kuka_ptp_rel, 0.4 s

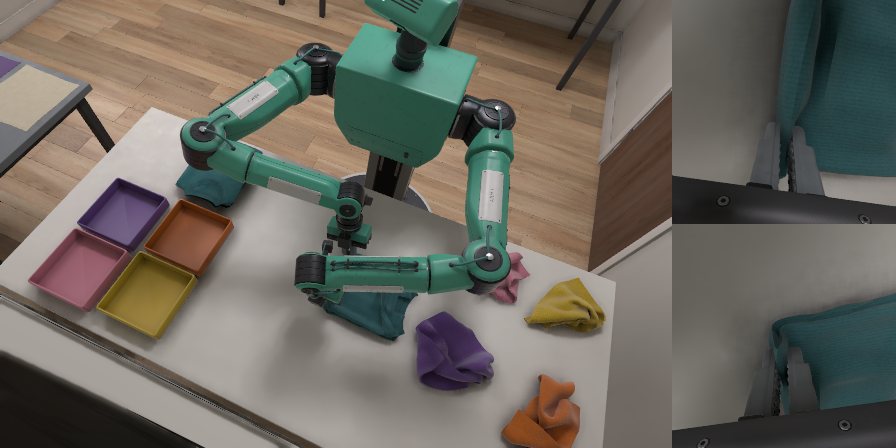R joints 94 19 -103 120 -109 72 105, 456 33 32, 24 17 -96, -3 99 17, 8. L joints 87 15 -93 83 93 -99 -113, 587 33 33, -17 17 -97, 3 99 17, 8. Torso joints 505. Base. Camera 931 157 1049, -47 -17 -86, -40 91 4

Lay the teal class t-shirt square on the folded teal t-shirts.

R: PTP_REL {A1 2.29, A2 -1.43, A3 2.25, A4 -0.50, A5 3.63, A6 2.87, A7 0.36}
R: GRIP(6.3)
L: PTP_REL {A1 1.40, A2 1.70, A3 2.06, A4 1.66, A5 1.57, A6 -1.17, A7 0.33}
L: GRIP(6.1)
